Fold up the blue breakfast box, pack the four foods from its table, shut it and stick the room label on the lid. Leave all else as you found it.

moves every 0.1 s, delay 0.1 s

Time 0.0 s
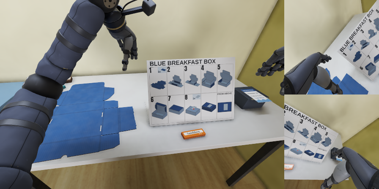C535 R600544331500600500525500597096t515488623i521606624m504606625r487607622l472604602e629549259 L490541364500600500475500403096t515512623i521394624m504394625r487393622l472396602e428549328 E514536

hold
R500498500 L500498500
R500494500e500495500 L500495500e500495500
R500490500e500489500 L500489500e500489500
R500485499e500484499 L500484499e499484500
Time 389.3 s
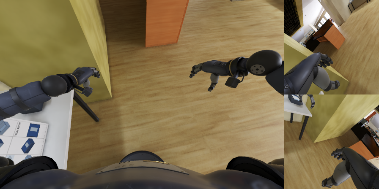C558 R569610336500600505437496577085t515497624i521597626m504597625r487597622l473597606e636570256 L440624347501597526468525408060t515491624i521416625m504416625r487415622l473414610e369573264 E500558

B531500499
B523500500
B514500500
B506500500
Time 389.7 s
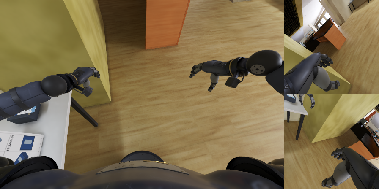C558 R569610336500600505437496577085t515497624i521597626m504597625r487597622l473597606e636570254 L440624347501597526468525408060t515491624i521416625m504416625r487415622l473414610e369573262 E500558

hold
hold
hold
hold
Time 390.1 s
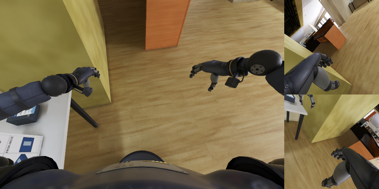C558 R569610336500600505437496577085t515497624i521597626m504597625r487597622l473597606e636570255 L440623347501597526468525409060t515491624i521416625m504416625r487415622l473414610e369573263 E500558

hold
hold
hold
E501500
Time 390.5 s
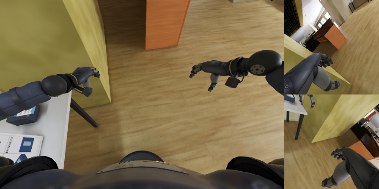C558 R569610336500600505437496577085t515497624i521597626m504597625r487597622l473597606e636570254 L440624347501597526468525409060t515491624i521416625m504416625r487415622l473414610e369573262 E500558

E514497
E541490
E574481
E606472
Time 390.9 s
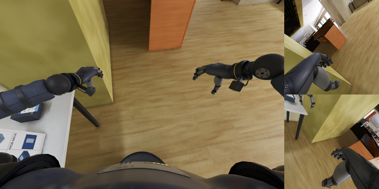C556 R579610328501600505445496583085t515497624i521597626m504597625r487597622l473597606e637570240 L451624352503597526459525412060t515491624i521416625m504416625r487415622l473414610e372573275 E506557

E628466
E638464
E635465
E618469
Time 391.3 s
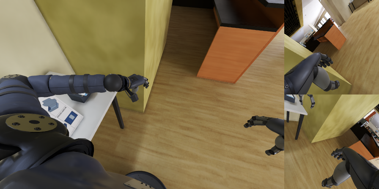C548 R617612272503600504496496600085t515497624i521597626m504597625r487597622l473597606e620572166 L520626359516597520419525446060t515491624i521416625m504416625r487415622l473414610e412576334 E537549

E589477
E553486
hold
hold
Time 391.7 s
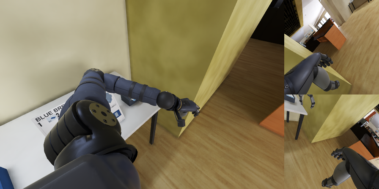C543 R623614225505600503533496594085t515497624i521597626m504597625r487597622l473597606e588574126 L565628342523597513405525479060t515491624i521416625m504416625r487415622l473414610e455577358 E559543

hold
hold
hold
hold
L496503503502496499500r500501500
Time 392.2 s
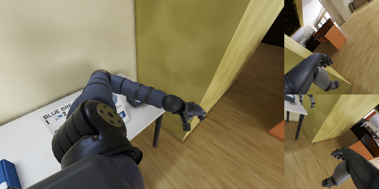C542 R623614223505600502534496594085t515497624i521597626m504597625r487597622l473597606e586574125 L567628341523597513405525481060t515491624i521416625m504416625r487415622l473414610e458577359 E560543

L491509507504491498500t500497500i500501500r500502500l500501499
L485517512507485496500t500498500m500501500l500500499
L480522518510478494500t500497500i500503500m500503500r500503500l500502500
L476525520512475493500t500494500i500504500m500502500l500502500
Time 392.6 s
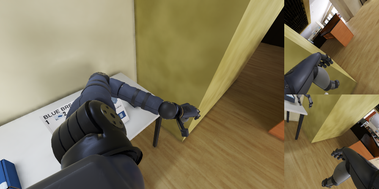C542 R623614223505600502534496594085t515497624i521597626m504597625r487597622l473597606e586574125 L561635347524593528413533463056t515489624i521417625m504417625r487417622l473415609e455582356 E560543

L475526521513473493500t500497500m500503500r500503500l500503500
L476527522513473493500t500492500i500505500m500503500l500502500
L476528522513473493500t500499500i500502500m500503500r500502500l500502500e507534483
L476528522513472494500t500494500i500503500l500502500
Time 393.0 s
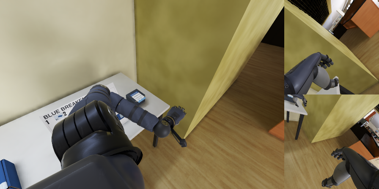C542 R623614223505600502534496594085t515497624i521597626m504597625r487597622l473597606e586574125 L550646357518583553438551440045t515482624i521422625m504421625r487420622l473418609e455596350 E560543

L476527523513472494500t500501500i500500501r500503500l500503500
L475527524513473494500t500497500i500502500m500501500
L475526526513473493500t500501500m500503500r500503500l500503500
L473522529513472493500t500496499i500503499m500502499
